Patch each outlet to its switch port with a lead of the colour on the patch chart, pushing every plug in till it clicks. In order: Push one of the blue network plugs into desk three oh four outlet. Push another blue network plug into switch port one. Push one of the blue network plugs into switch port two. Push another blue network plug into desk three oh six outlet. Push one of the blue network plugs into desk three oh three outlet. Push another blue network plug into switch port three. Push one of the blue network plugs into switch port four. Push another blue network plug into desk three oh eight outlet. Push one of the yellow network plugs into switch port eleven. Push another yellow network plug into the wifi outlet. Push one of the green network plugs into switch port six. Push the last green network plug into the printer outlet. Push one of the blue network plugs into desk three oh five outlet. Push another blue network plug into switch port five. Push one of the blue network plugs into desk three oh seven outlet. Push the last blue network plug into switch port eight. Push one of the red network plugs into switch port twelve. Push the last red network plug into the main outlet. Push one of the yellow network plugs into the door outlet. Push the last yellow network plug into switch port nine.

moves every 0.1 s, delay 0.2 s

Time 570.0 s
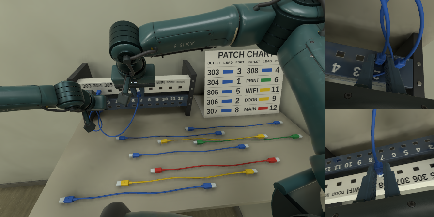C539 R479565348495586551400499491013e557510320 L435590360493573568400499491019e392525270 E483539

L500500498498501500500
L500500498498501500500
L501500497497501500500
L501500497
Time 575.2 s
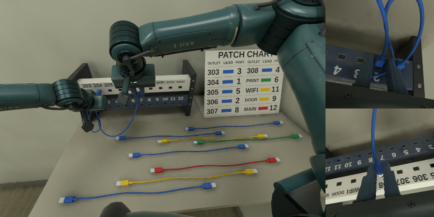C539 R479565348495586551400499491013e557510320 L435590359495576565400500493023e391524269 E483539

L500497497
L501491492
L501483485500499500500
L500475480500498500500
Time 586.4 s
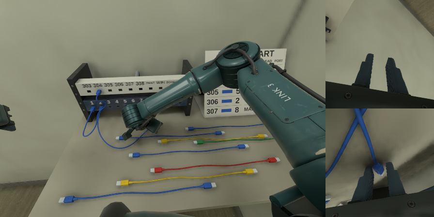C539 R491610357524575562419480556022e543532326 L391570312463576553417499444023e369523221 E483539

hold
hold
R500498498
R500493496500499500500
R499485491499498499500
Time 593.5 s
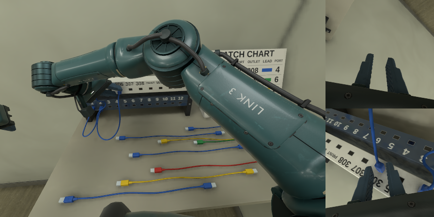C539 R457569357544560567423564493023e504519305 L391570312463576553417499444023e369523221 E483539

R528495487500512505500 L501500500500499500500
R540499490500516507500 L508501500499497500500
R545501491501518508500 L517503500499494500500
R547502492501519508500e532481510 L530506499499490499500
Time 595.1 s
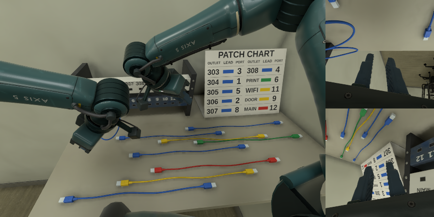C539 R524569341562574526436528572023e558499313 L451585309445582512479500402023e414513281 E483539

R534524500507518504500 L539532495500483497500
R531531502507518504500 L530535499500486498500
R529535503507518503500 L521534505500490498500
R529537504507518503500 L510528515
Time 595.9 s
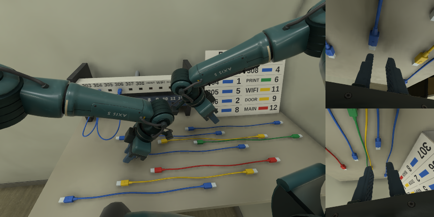C539 R551593342564577508481506598023e578514317 L469606316447585495507499400023e434531291 E483539

R512517502504508500500e512516501 L496500537
R506508501502504500500e506511501 L492500533
L489500528
L486499519
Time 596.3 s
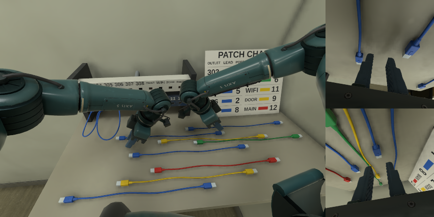C539 R557601343564576504493500600023e582521318 L467607331447585495507499400023e439534292 E483539

L483499511
L484498505
L489498501
hold
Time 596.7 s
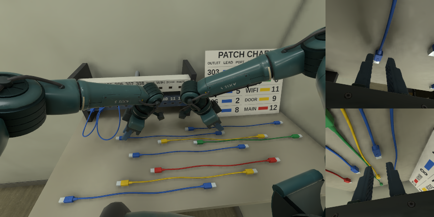C539 R557601343564577504493500600023e583521318 L461606337447585496507499400023e437534292 E483539

L499500500500499500500
hold
L500500500
hold
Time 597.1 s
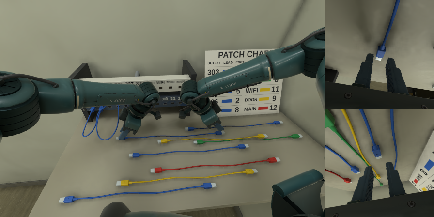C539 R557601343564577504493500600023e583521318 L459606337447585496507499400023e436534292 E483539

R501504500 L499500500
R503510500 L499502500
R504516500e504513502 L498505500
R504520500e507519502 L498508499
R503519500 L498510499
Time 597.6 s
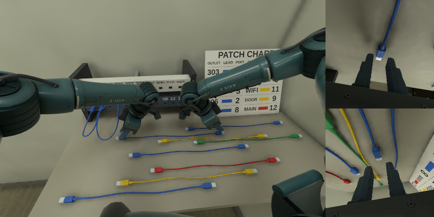C539 R558604343564576504493500600023e583524319 L459606337447585496507499400023e436534292 E483539

R502514501 L499510500
R500508501 L500507500501501500500
R500505500500500501500 L500504500
L500502500500500500500
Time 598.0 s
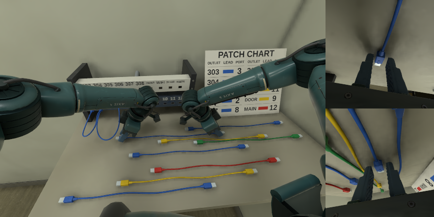C539 R559610343564576504493500600023e583529319 L458610337447585496507499400023e436536292 E483539

hold
hold
R500502499500500500484 L500501500500500500484
hold
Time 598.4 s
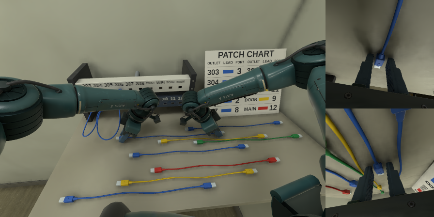C539 R559611344564577504493500600023e583529320 L458611337447585496507500400023e436537292 E483539

hold
hold
R500501502
R500497502 L500497500
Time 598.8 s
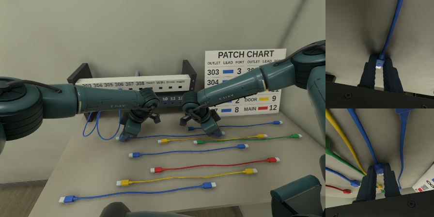C539 R559611343564576504494500600013e583529320 L459611337447585496507500400013e436537292 E483539

R500492500 L500491499
R501485490500497500500 L501485491500503500500
R501482479500493500500 L502481480500506500500
R502483465500489500500 L504483466500511500500e484474494
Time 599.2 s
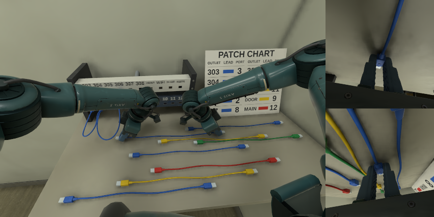C539 R559609343564577505493500600013e585527318 L459608336447585496507500400013e434534291 E483539

R501486456499486500500 L505485457500514500500e482473492
R496486457499484500500 L502486456499516500500
R486485464500484500500 L497485464499516500500
R471482479500483500500 L487482479499517500500
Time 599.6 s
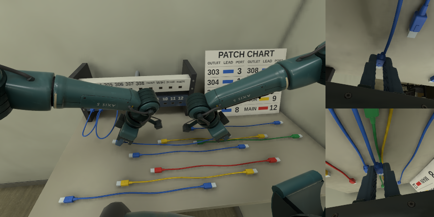C539 R559602328562577516476500597013e591524314 L460602322447585506489501401013e426523288 E483539

R458479492499483500500 L479479491499517500500
R450477500499483500500e457481512 L474477499500517500500
R447477503500482500500e455479509 L473476501500517500500
R447476503500482500500 L473475502500518500500
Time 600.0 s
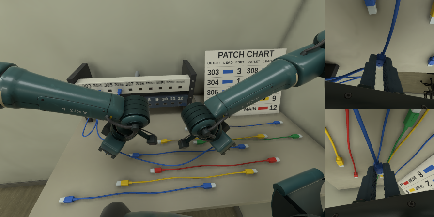C539 R546594320556577530453500588013e579518318 L454594314450585518465500406013e415515282 E483539

R447476503500482500500e457475499 L473475502500518500500
R448476503500482501500e459472493 L473476502500517500500
R447477504500482501500e464477492 L473477503500517500500
R447478506500482500500e468486494 L473478505500517500500
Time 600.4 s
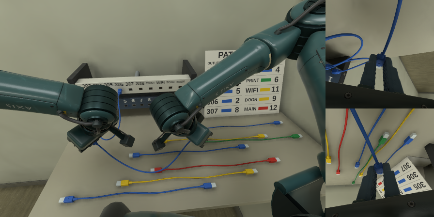C539 R524584322546577544432500573013e561507318 L443583314457585531442501418013e400509270 E483539

R447481509500482500500e471492496 L472480509500518500500
R447484513500482501500e473496497 L472484515500518500500
R446488517500482501500e475499498 L471488520500518500500
R446490519500482500500 L471491524500517500500
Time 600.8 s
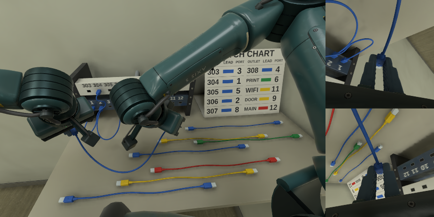C539 R502575324533578554415500553013e548503316 L432574317466584541423501436013e387508255 E483539

R446491520500482500500 L471491525500518500500
R446491521500482501500 L471491525500518500500
R446491521500482501500 L472491525500518500500
R446491521500481501500 L472491526500518500500
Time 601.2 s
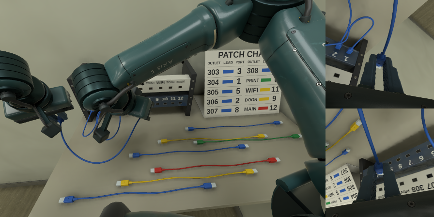C539 R479571332518578560405500530013e537504315 L419570327477585548410501457013e379513246 E483539

R447492521500481500500e478513500 L472491525501518500500
R451497520500483500500 L474492523501516500500
R458504518500486501500 L478493519500514500500
R472517514500490501500 L485495513500510500500
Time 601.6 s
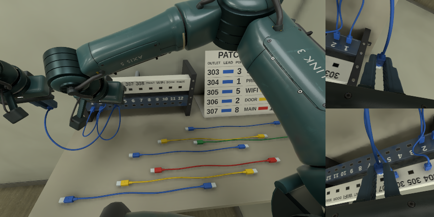C539 R457567340502579562400500504013e527509315 L407566337490584553402501481013e376518243 E483539

R485531511 L492497507500505501500
R493539509501498500500 L497498503501502501500
R496540509
R497535510
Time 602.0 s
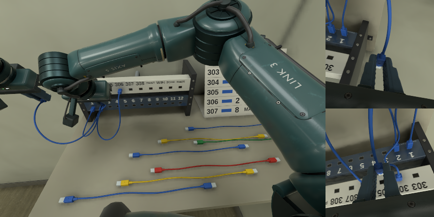C539 R447576346495579562400499493013e522517316 L402564342496584554400500493013e375519243 E483539

R496528512
R496519511
R497512508
hold
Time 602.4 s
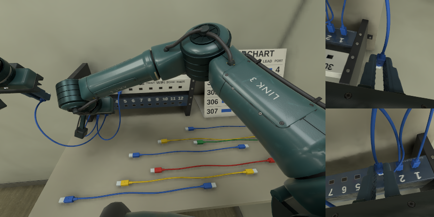C539 R445589350495578562400499493013e519524317 L402564342496584554400500493013e375519243 E483539

R500502501
hold
hold
R499499504500499500500
R499498508501498500500
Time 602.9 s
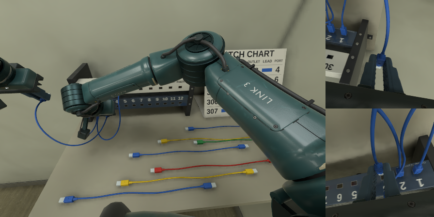C539 R444591352495578562400499492013e519525317 L402564342496584554400500493013e375519243 E483539

R499498511
R499500510
R499500509
R499500507
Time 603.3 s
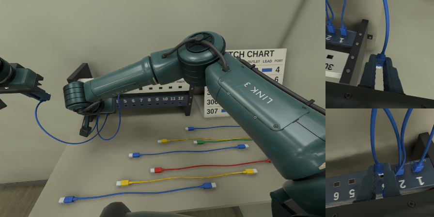C539 R444591355494578563400499491013e519526317 L402564342496584554400500493013e375519243 E483539

R499500507
R499500508
R499500509
R499501512
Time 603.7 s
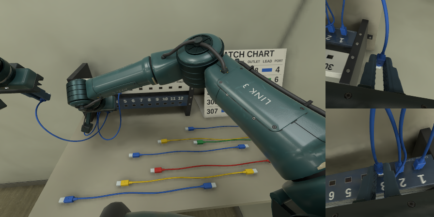C539 R444591358494578563400499491013e518527317 L402564342496584554400500493013e375519243 E483539

R499501513
R499501514
R499501514
hold
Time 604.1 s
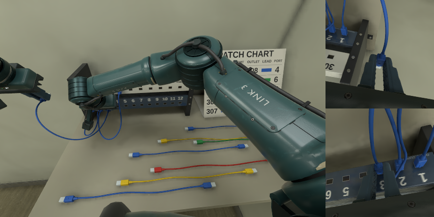C539 R443591360494578562400500491013e518528318 L402564342496584554400500493013e375519243 E483539

R500501504
R500501499
R501501497
hold
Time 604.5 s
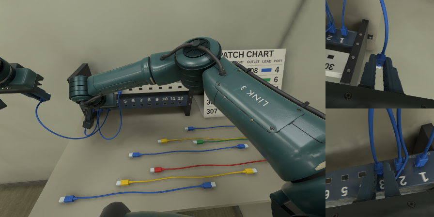C539 R443591361494578562400499491013e518527317 L402564342496584554400500493013e375519243 E483539

hold
R500500498499500500510
hold
hold
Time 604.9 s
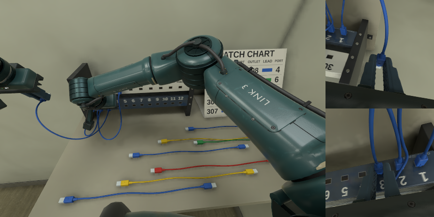C539 R443591360493577563400499491013e519527317 L402564342496584554400500493013e375519243 E483539

hold
R500500499
R501497496
R501492492
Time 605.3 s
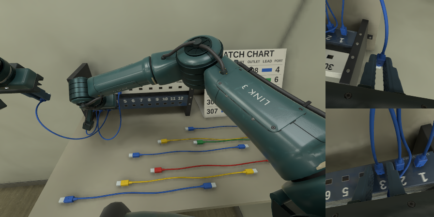C539 R443591360493578563400499490023e519527317 L402564342496584554400500493013e375519243 E483539

R502483486500501500500
R502475479
R503466475499503500500 L500500500
R505461474498505500500 L501500500
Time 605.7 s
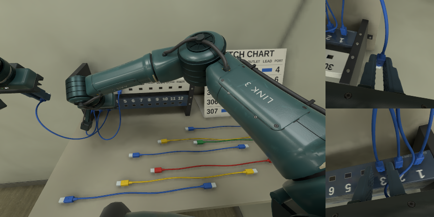C539 R444586356494578563400499491023e520522316 L402564342496584554400500493013e375519243 E483539

R510461475497506499500 L507501501
R516465478497507499500 L516502503e506494508
R528476483496507500500 L530503505e510491515
R540488488496507500500 L541504507e514490521
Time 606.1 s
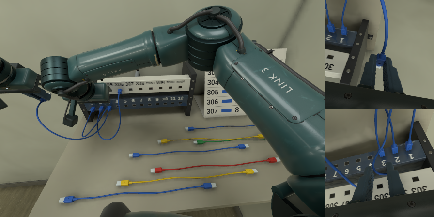C539 R447571345498579561400499497023e523512314 L404565342496584554400500493013e376518244 E483539

R550497492496507500500 L548506509
R554503494496507500500 L546507510
R556504494496507500500 L535508514
R556504494496507500500 L523509516
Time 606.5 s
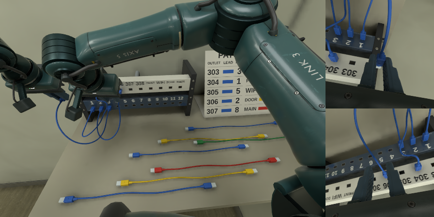C539 R464566340503582557400499507023e538508317 L421567346496584554400500493013e383515254 E483539

R556504494496507500500 L511509515
R556504494496508500500e548498498 L503506512
R556504494496508500500
R555504494496507500500
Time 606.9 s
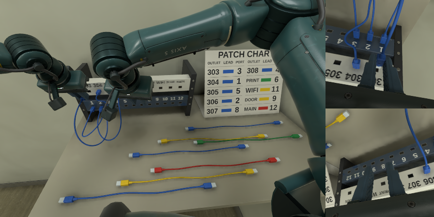C539 R487567337507585552401499516023e558507318 L429570352496584554400500493013e388516261 E483539

R556504494497507500500 L500499500
R556504494497507500500
R555503494496507500500
R555503494496507500500
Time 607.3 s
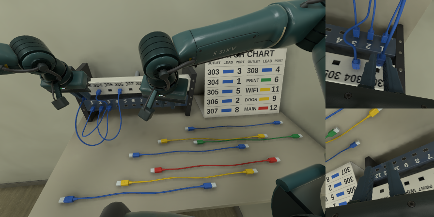C539 R510568335512587547403499526023e580510314 L429570353497584554400500493013e388516262 E483539

R553504494496507501500e550515475
R549503494497507501500
R537502496498505500500
R524501498499503499500
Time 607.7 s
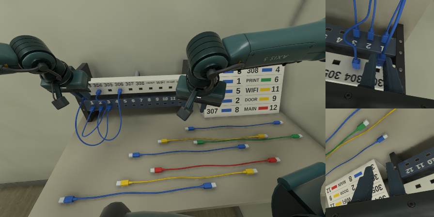C539 R532570333515590542406499535023e601516305 L429570353497584554400500493013e388516262 E483539

R511501499499502499500
hold
hold
R500500500
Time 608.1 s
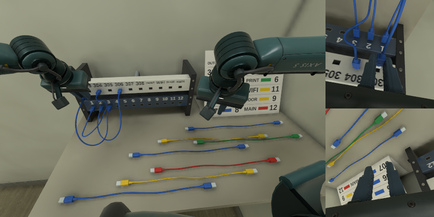C539 R541570331517590540408500539023e606519301 L429570353496584554400500493013e388516262 E483539

L500500501
L500500504499500500500
L499499508
L499499509
L499499508
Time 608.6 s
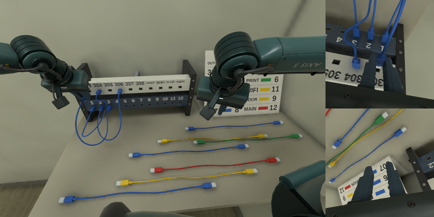C539 R541570331517590539408500539023e606519301 L429570354496584553400500493013e389516263 E483539

R500500500 L500500507
L500500508
L500500509500499500500
L499500511
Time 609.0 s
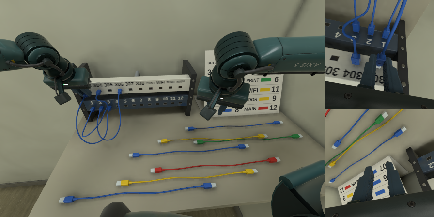C539 R541570332517590539408500539023e606519301 L429570357496585553400500493013e390517265 E483539

L499500512
L499500513
L499500513
L499500508
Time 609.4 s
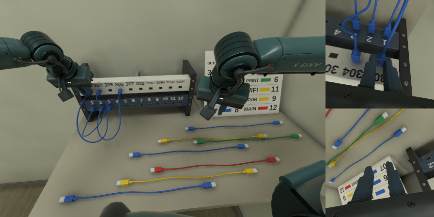C539 R541570332517590540408500539023e606519302 L428570360496585552400500492013e392517268 E483539

L499500503
L500500498
L500500497
hold
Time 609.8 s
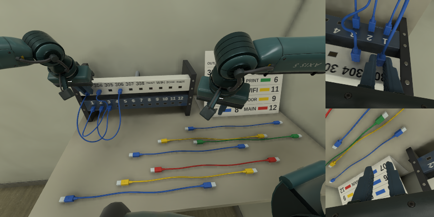C539 R541570332517590539408500539023e606519301 L428570360496585552400500492013e392517267 E483539

hold
R503503499500503500500 L500500497500500500510
R507506499501506500500 L500499497
R512511498501511500500 L500495494
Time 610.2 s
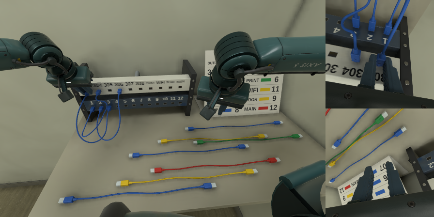C539 R541570331517590539408500540023e606519301 L428570359496584554400500492013e391517266 E483539

R517515497502515499500 L502491492e499491494
R520518497502518499500 L504487486500498500500
R520519497502519499500 L507485480500496500500
R521519496501520499500 L512491477500491501500
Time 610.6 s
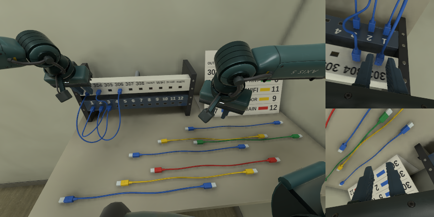C539 R547575331525589537417500555023e608522301 L429568357496584554400500492023e390514263 E483539

R521519496501520498500 L517500476501486501500
R521520497502520498500e502506500 L522508476501482501500
R521520497502520498500e504506499 L524510476501480501500
R521519497501519499500e504506497 L525511476502480501500
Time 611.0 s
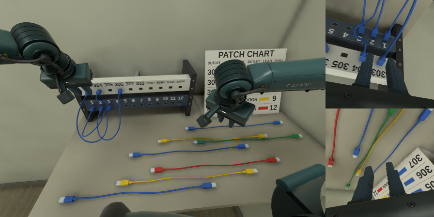C539 R555584329536588530436500577023e609526301 L435565347487583554403500477023e393509263 E483539

R521519497501519499500e505509497 L525511476502480501500
R520519497501520498500 L525512476501480501500
R520520496501520498500 L524511477501480501500
R520519497501519498500 L525512477501480501500
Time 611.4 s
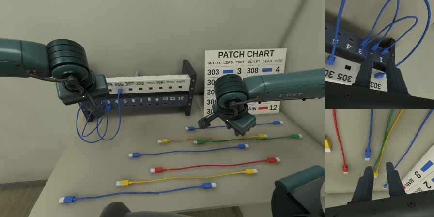C539 R564592328545587520460500592023e610530300 L445570337471582549413499450023e403505269 E483539

R519517497500517498500 L525512476501480501500
R514513498500513498500 L525511476502480501500
R509509498500508499500 L525511476501479501500
R504504499500504500500 L525512476501479501500
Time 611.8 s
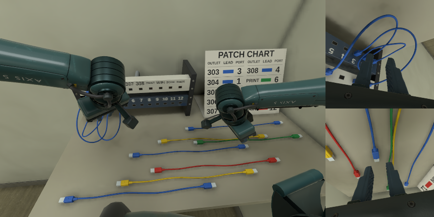C539 R572600327552585508485500599023e612533299 L455575327457581540431499428023e417504277 E483539

L525512476501480501500
L524512477501480502500e536506511
L524513479501480502500e536508510
L524517483500480502500
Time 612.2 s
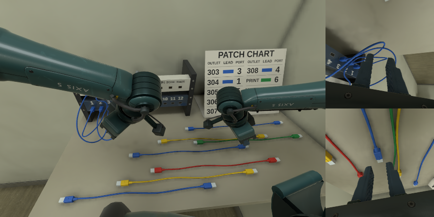C539 R574601326553585505491500600023e612534299 L466580317446580527455500411023e432506283 E483539

L524521487500480501500
L523525490500480501500
L523526492501481502500
L521529495501483502500
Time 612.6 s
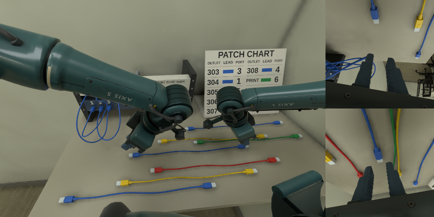C539 R574601326553585505491500600023e612534299 L476588310438578510483499401023e446514287 E483539

L517531498500486501500
L510532506500490500500
L504530513500495500500e508531505
L496521518e500526505
